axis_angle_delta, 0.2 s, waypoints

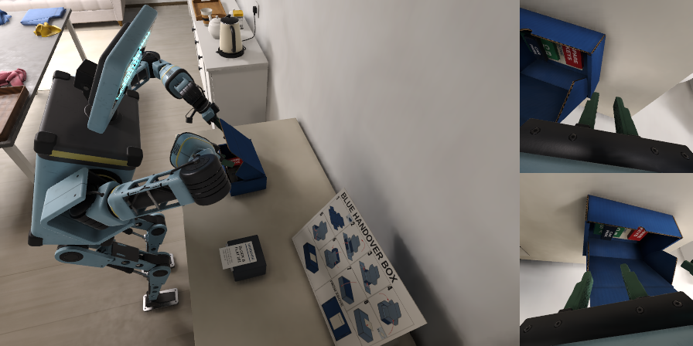R 464 -30 185, 69 21 -70, -40 91 -13, 48. L 501 225 139, 54 -17 -83, 4 98 -17, 26. Base. Camera 336 -804 997, 21 63 -75, 96 -29 3

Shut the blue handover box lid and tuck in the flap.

right position: -1.6 4.2 4.7; rotation: -0.37 -0.14 0.92 36.3
left position: 10.3 0.4 -0.1; rotation: 0.05 1.00 -0.08 29.3
base: -0.1 0.0 0.0
